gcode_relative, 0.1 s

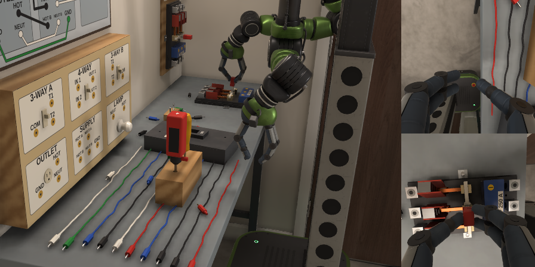R 308 -199 949, -5 -18 -98, -100 -2 5, 9, tips 0 -13 144, 12 14 146, -12 13 146. L 109 510 952, 0 5 -100, 99 -13 -1, 25, tips 0 21 146, 12 -20 147, -12 -21 147. Base. Camera -35 1703 1492, 22 -90 -38, -97 -25 4

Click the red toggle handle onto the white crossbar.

T1 G91 G1 X0.5 Y0.7 Z0.0 A0.0 B0.0 C0.0 S0.0
T2 G91 G1 X0.0 Y0.0 Z0.0 A0.0 B0.0 C0.0 S25.3
